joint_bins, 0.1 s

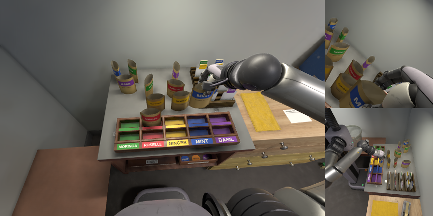R joints 124 80 74 136 -104 -69 63, 428 -165 222, 7 17 -98, 100 -1 7, 28, tips 13 17 105, 20 58 106, 5 57 106, -8 35 50. Torso joints 790. Base. Head -4 57. Camera 119 -7 590, 54 -4 -84, -7 -100 0

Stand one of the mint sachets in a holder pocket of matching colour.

121 130 120 131 115 135 132 42 128 128 128 128 128 128 128 128 128 128 128 128 128 128 128 128 128 128
